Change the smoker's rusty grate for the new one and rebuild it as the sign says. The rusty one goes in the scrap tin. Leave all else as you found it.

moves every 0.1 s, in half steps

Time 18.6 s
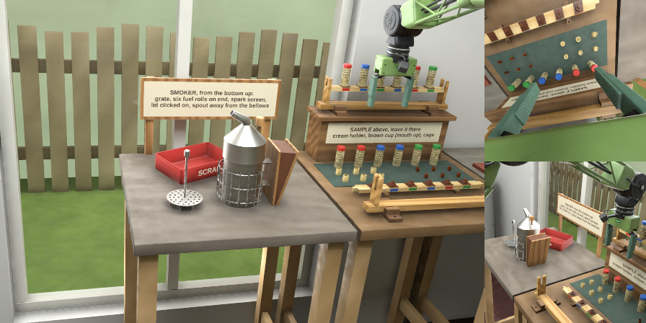C523 R621614651500600500403500475104e653515546

hold
R500484500
R500458497500498500500
R501450492500490500500
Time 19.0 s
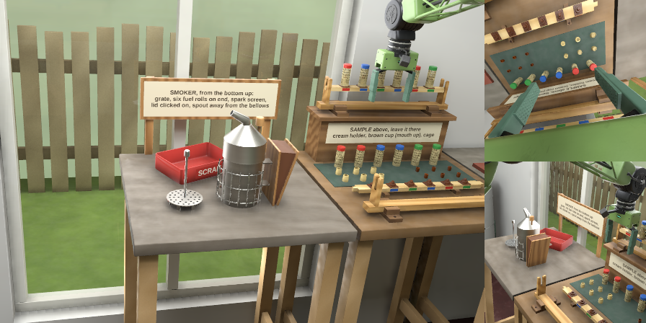C523 R621608651500600500404500474104e654514545

R503460488500480500460
R506474482500474500460
R507482477500468500460
R507490474500464500460
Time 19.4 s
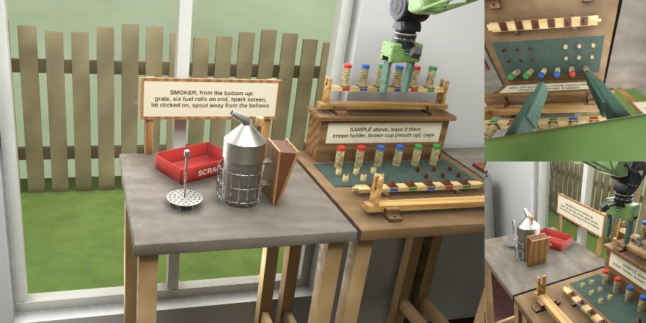C523 R622603646500600500412500453063e655509540

R506498475500464500500
R507498474500464500500
R506498472500464500500
R506502475500466500500
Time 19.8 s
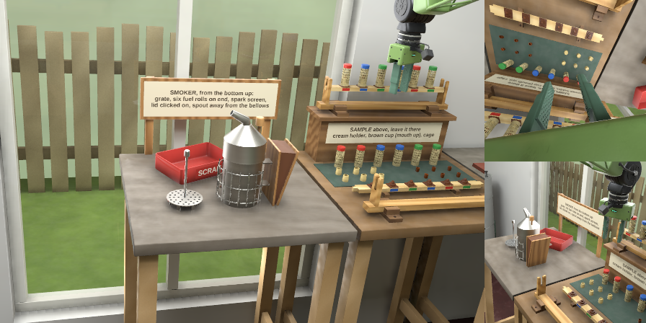C523 R624603640500600500428500430044e656505536

R506500475500466500500
R507500474499464498500
R506500475499464498500
R506502475500464500500
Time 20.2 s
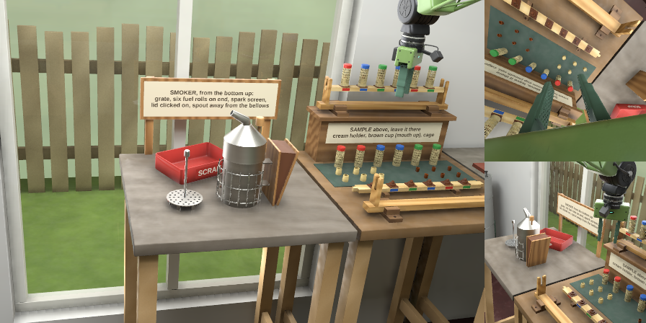C523 R625603635500600500450500413044e657501531

R507500474500464500500
R506498472500466500500
R506500475500466500500
R506500475500464500500
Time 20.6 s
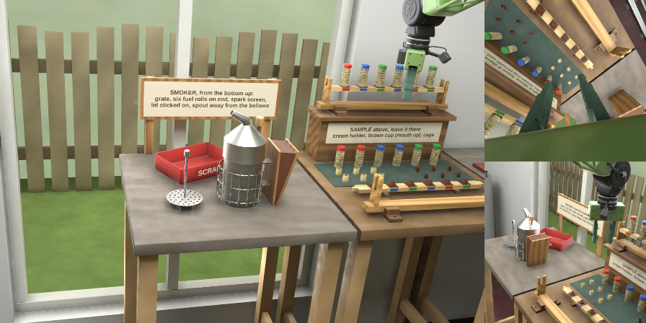C523 R627603629500600501476501403044e659498527

R507500474500464500500
R506500475500464500500
R507500474498464501500
R506500475497466500500
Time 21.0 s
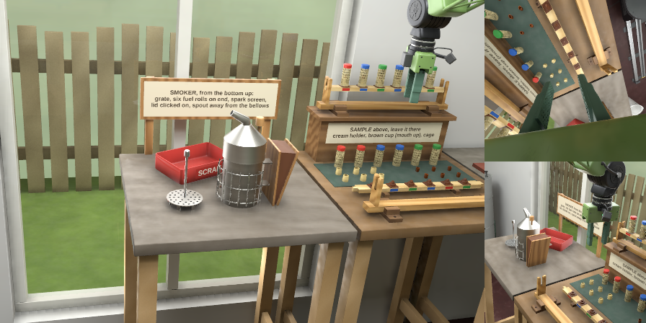C523 R628603623500600500504500400044e660494522

R507500474499466498500
R505500478500470500500
R505500483500478500500
R501502492500486500500
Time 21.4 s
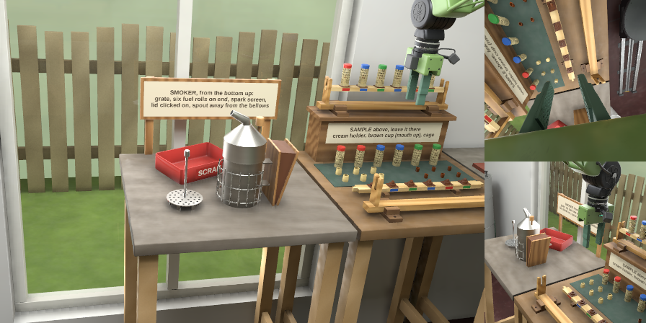C523 R629603619500600500524500403044e661492519

hold
hold
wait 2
B500505500
B500513500
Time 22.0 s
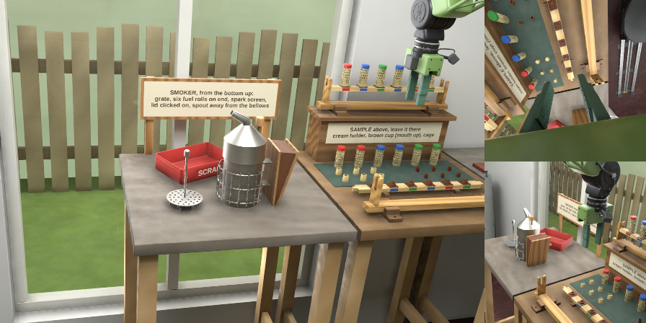C523 R629603619500600500525500403044e660492519

B500522500
B500531500
B500538500
B500545500
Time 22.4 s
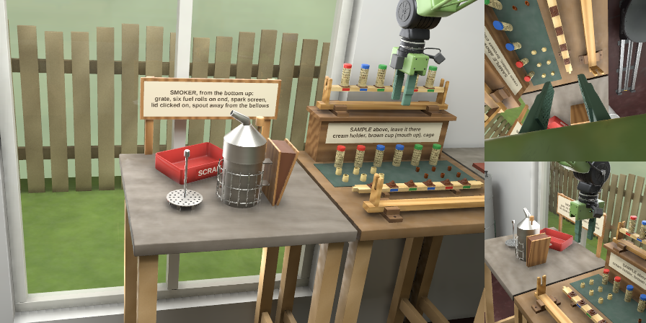C523 R616603615500600500525500403044e648492515

B500550499
B500555499
B499559500
B499562500
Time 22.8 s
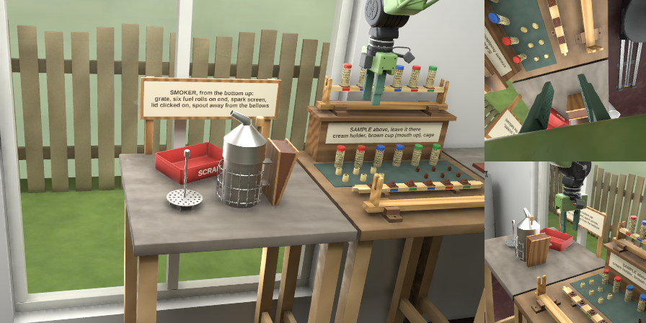C523 R593604609500600500525500403044e625492509

B500564500
B500564500
B500563500
B500561499
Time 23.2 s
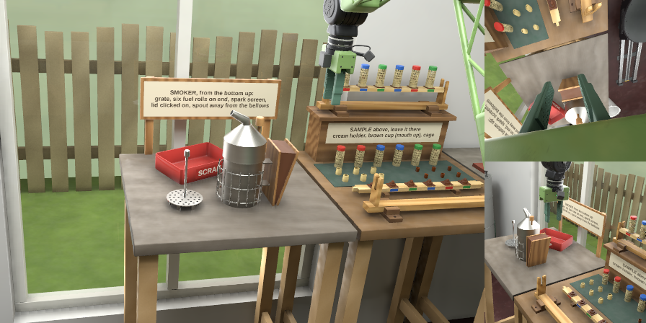C523 R565603602500600500525500403044e597492502

B499558499
B499554500
R502498499 B500549500
B500543500
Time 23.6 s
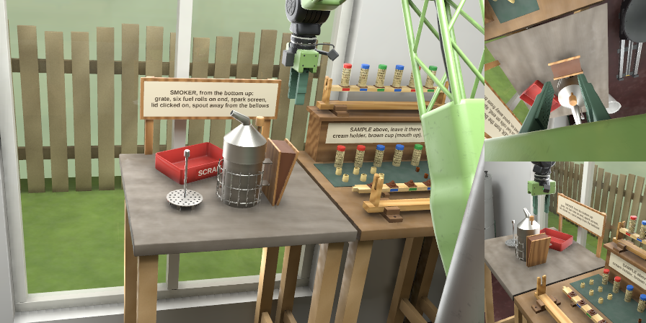C523 R542603596500600500525500403044e573492496

B500536500
B500528500
B500520500
B500512500
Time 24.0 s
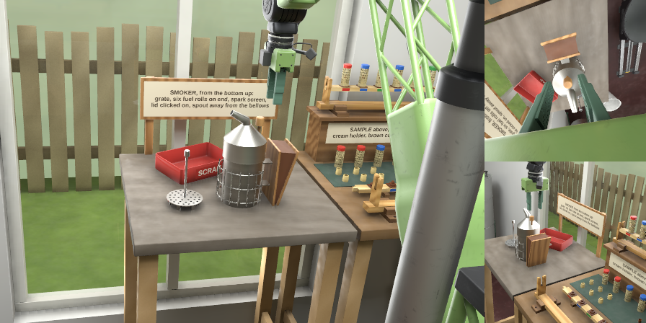C523 R529603593500600500525500403044e561492493

hold
hold
R485504497 B500500500
R468510495
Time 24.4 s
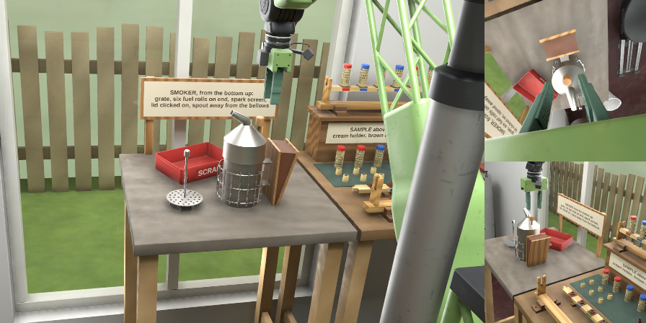C523 R527604592500600500524500403044e559492492

R473508495
hold
hold
hold
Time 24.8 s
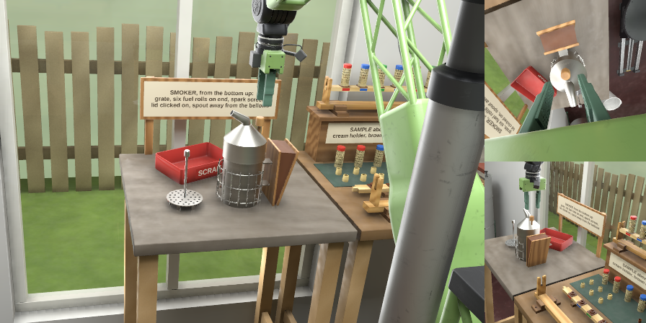C523 R524605592500600500525500403044e557492493

hold
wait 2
R494522499
R492544499
R493556501
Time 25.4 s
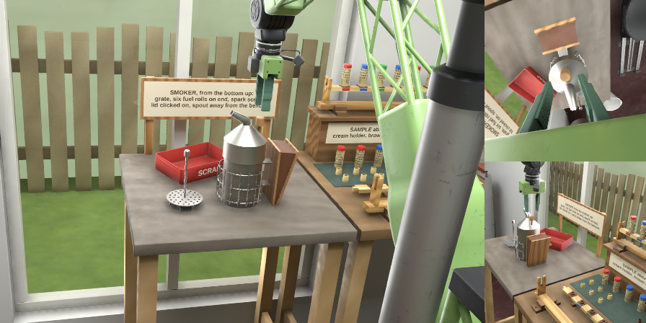C523 R523609592500600500525500403044e556494494

R497554500
R500550500
R500544500
R500526500
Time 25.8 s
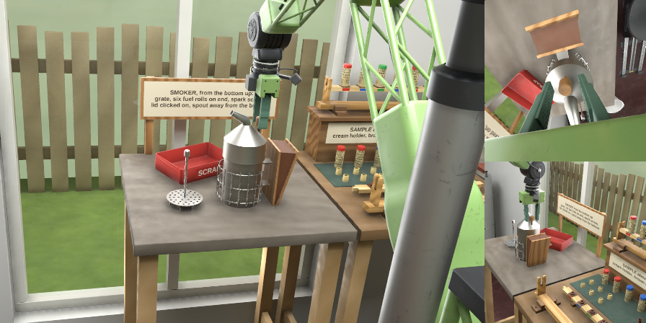C523 R522621592500600500525500403044e554497499

hold
hold
R500498500500500500460
R500500500500500500460
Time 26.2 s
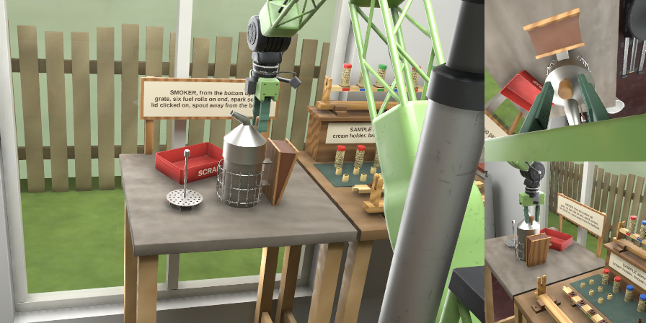C523 R522622592500600500525500403043e554497499

R500500500500500500460
R500500500500500500467
hold
hold
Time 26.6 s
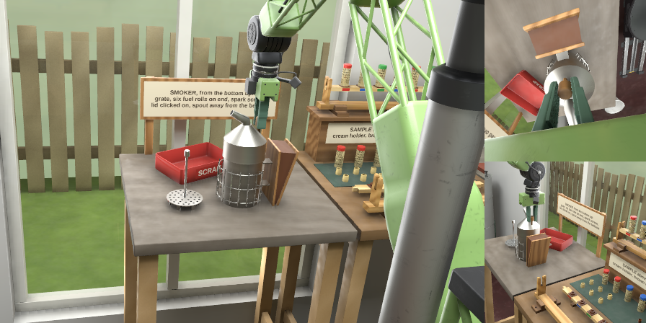C523 R522622592500600500525500403021e554497499

hold
hold
R500494500
R500488500
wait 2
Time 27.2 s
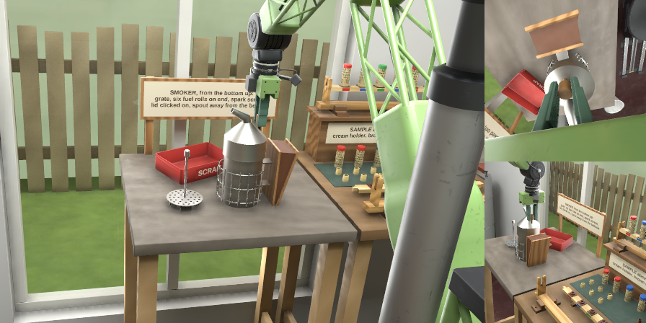C523 R522620591500600500525500403021e555497498

R498500501
hold
R500498500
hold
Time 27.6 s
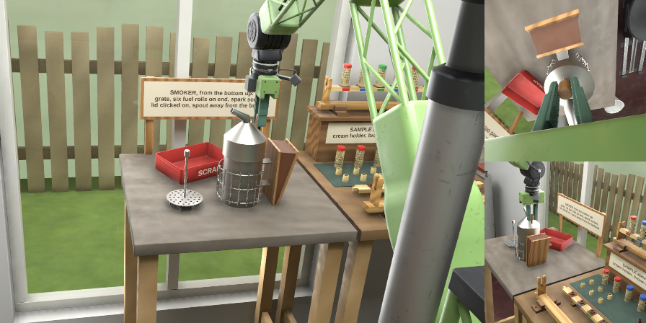C523 R522620592500600500525500403021e554497498

R500488500
R500470500
R500452500
R500440500
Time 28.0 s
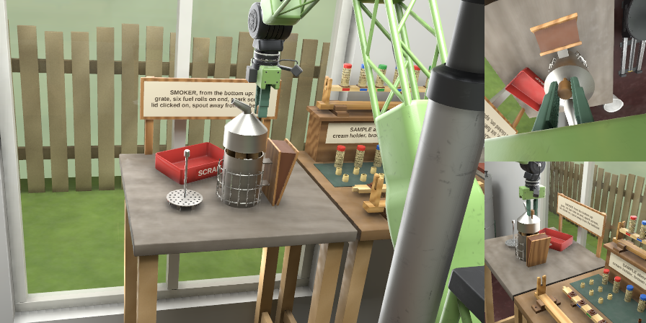C523 R522612592500600500525500403021e555495496

R500444500
R500456500
R500476500
R500490500
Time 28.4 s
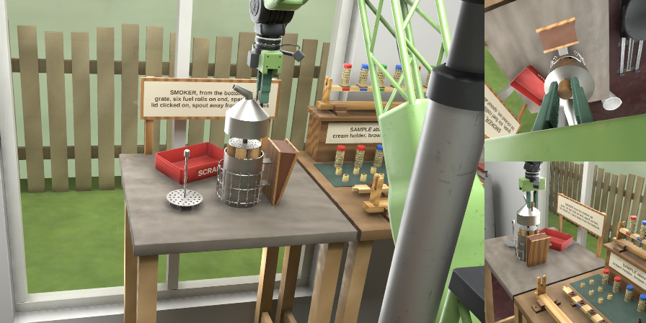C523 R522604592500600500525500403021e556492493

hold
hold
R517500525
R536500553
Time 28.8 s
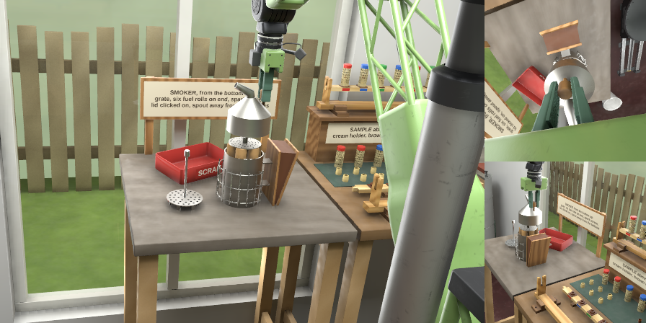C523 R525604595500600500525500403021e557493494

R550502573
R554498582
R558500587
R561502587
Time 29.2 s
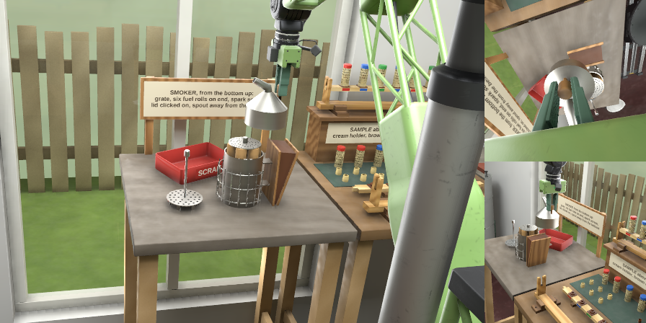C523 R537605614500600499525499403021e562501506

R560500585
R557502585
R548516574
R540534557
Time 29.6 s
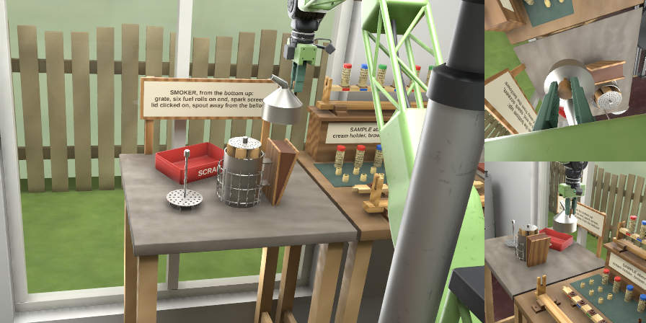C523 R549607631500600499525499403021e567512520

R526560536
R512586519
R502598506
R500602500
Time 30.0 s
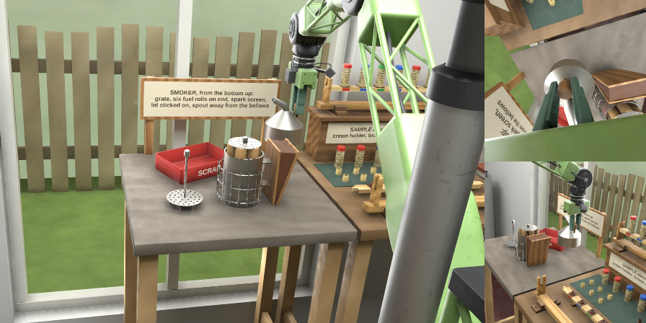C523 R552626635500600500525500403021e568519528

R500602497
R499600498
R499590498
R499574498
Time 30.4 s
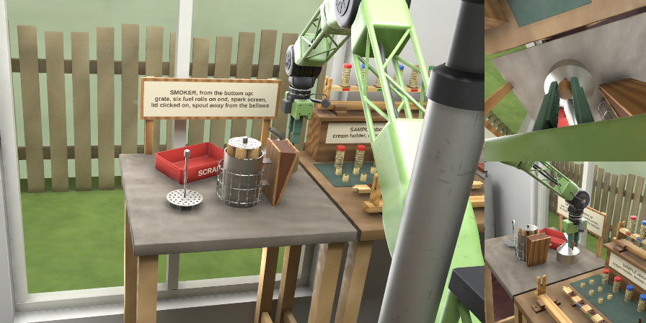C523 R552648635500600500525500403021e567527535

R500550500
R500528500
R500512500
R500504500
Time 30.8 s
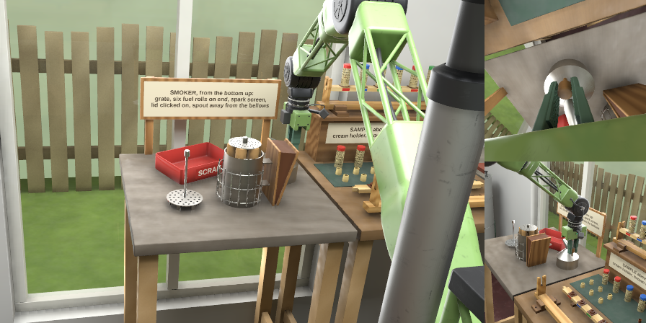C523 R552654635500600500525500403021e567530537

hold
hold
R500500500500500500523
hold
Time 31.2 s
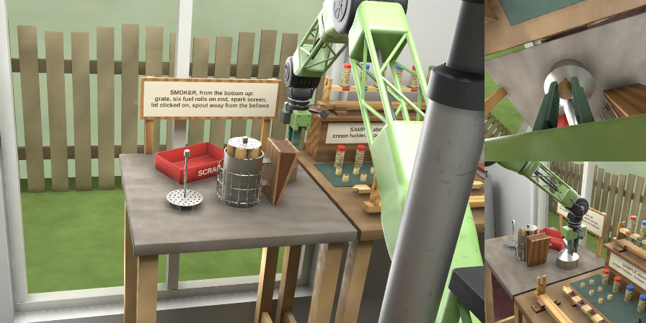C523 R552654635500600500525500403025e567530537

hold
hold
hold
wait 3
R500468500
